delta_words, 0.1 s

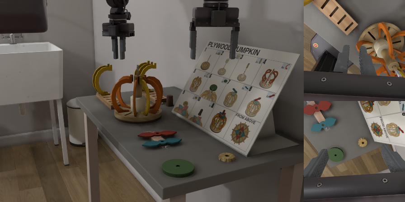R 162 124 884, -1 100 0, 100 1 6, 95. L -122 181 1245, 1 100 0, 91 -1 -41, 17. Base. Camera 1146, 0 28 96, 100 0 0

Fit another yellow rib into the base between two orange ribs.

R away 1 tipaway 0 L left 33 down 8 away 53 cw 17 B500500500
